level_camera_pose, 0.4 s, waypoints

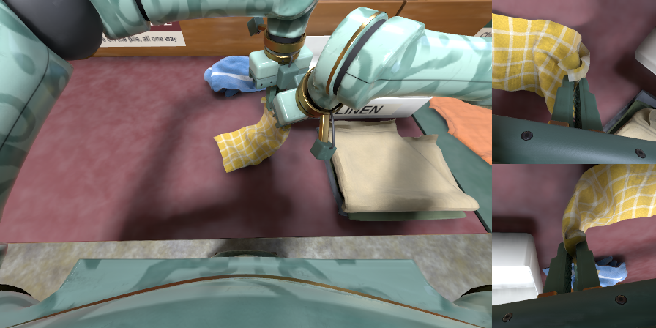R 89 285 267, -15 88 45, -94 2 -34, 8. L 65 289 320, 1 100 1, 94 -1 34, 4. Base. Head 0 62. Camera 405, 0 88 47, 100 0 0
R522571317485588545406502466008 L516572330501600501594499534004 B500500500 E500500

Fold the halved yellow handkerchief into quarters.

R516577314494587549407513466005 L510578328511599504593488534000
